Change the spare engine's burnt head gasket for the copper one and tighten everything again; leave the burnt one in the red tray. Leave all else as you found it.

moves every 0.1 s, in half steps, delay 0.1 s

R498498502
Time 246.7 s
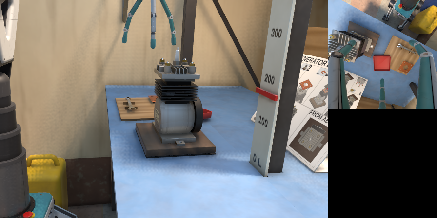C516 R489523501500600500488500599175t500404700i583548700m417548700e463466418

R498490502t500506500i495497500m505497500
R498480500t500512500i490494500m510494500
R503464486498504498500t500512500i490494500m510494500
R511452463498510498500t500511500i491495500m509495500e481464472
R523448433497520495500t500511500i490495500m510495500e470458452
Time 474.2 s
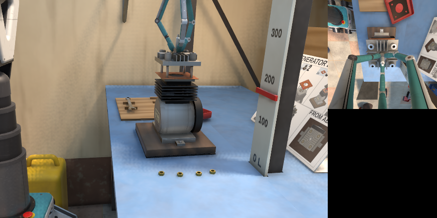C516 R509523468502600499595497470013t500488698i511506698m488507698e455470400

R498508502
R496508501
R496510501
R498508502t501531487
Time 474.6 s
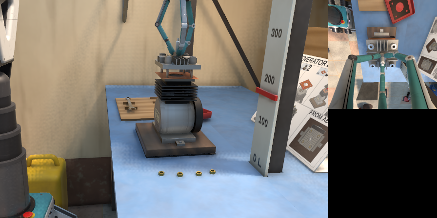C516 R509526467502600498595497470013t500488698i511506698m488507698e455471399

R497508504t501531487
R497508504t501531487
R495510503t501531487
R496510501t501531487
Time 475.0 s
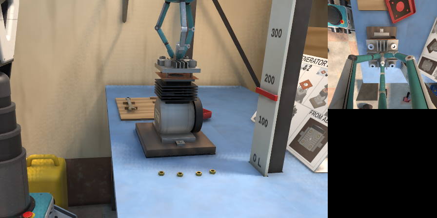C516 R509528468502600498595497470013t500488698i511506698m488507698e455472399

R498510502t501531487
R498508502t501531487
R498508502t501531487
R498508502t501531487
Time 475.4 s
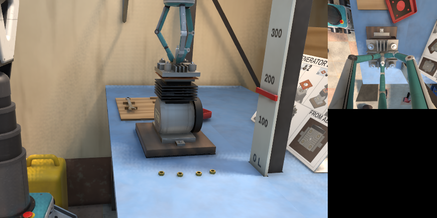C516 R509531468502600498595497470013t500488698i511506698m488507698e455473399

R496506501t501530487
Rt501530487
Rt501530487
R498494502t501530487
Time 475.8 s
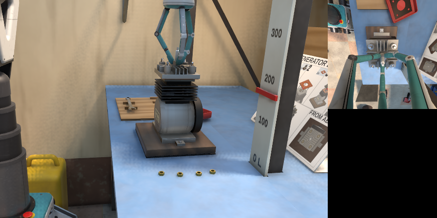C516 R509532467502600499595497470013t500488698i511506698m488507698e455474399

Rt501531487i458477475m544473471
Rt501531487
Rt501531487
Rt501531487
Rt501531487m544473472
R497498504t501523491i467482483m534479481
Rt500508497i488494495m512492495
Rt500499500i501500500m499500500
Rt500499500i501501500m499500500
Rt500498500i501501500m499501500
Rt500498500i501501500m499501500
Rt500495500i505503500m497502500
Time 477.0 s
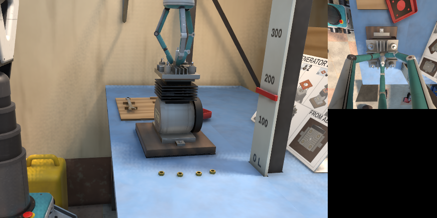C516 R509532468502600499595497470019t500485698i513508699m485509699e455474399

Rt500495501i505503500m496502500
Rt500495501i505502500
Ri502501501
R496496501
R496486501m500500501
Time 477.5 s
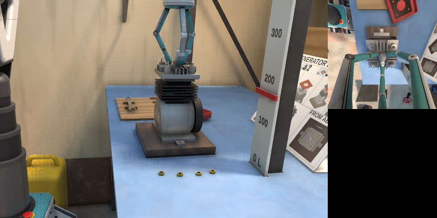C516 R509532468502600498595497470030t500479699i519511699m481511699e455474399

R498472502502500500500t500499501
R498448502502500502500
R498430502
R498428502501500504500
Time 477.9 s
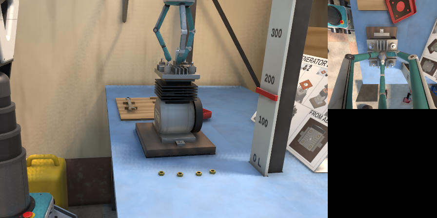C516 R509529468502600499595498470031t500478700i519511700m481511700e455473399

R498440502
R498462502502500502500
R498480502
hold
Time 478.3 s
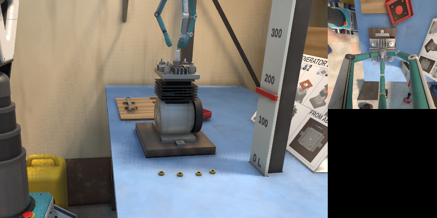C516 R509519468500600500595500470031t500478700i519511700m481511700e455469401

hold
hold
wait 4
R497488495t500506500i495497500m505497500
R499478486500504500500
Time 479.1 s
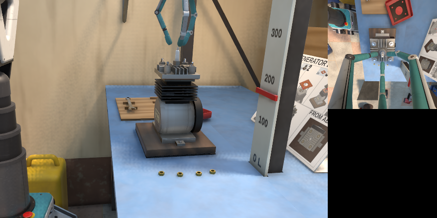C516 R509518468500600500595500470031t500478700i519511700m481511700e455469401

R502472458500524500500t500502499i498499499m502499499
R504478425500550500500t500508498i491495497m510494497
R504508401500574500500t500501500i499500500m501499500
R504546391500590500500i500500501
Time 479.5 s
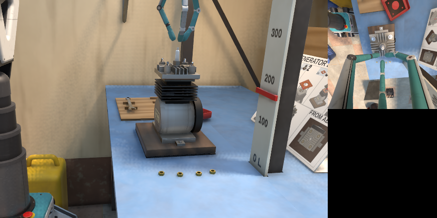C516 R510515460500600500589500455013t500486699i511507698m489506698e453468398

R505584397500598500500e450516430
R505606407498602500500
R503616419498602500500
R502622425500604500500
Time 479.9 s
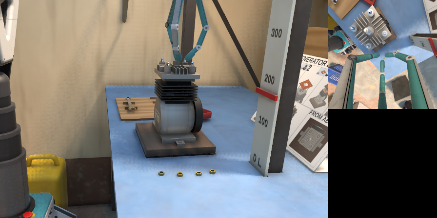C516 R511528443500600500553500415018t500484700i513508699m487508700e445471387

R503626427500604500500
R503628427500604500500
R503628429500602500500
R503628429500602498500
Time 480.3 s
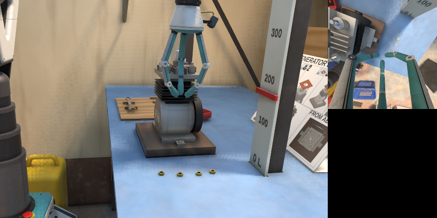C516 R512549431499600500498500400018t500484700i513508699m487508700e440479380

R503628429498602498500
R501626429498602498500
R501620437498596500500
R501608449500584500500
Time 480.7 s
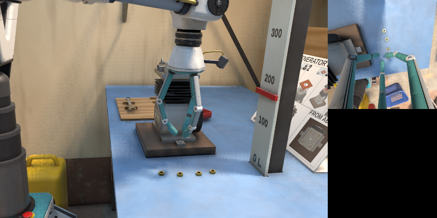C516 R512570419500600500444500417018t500484700i513508699m487508700e435486376

R500584467500556498500
R499558482500530498500
R497532493
hold
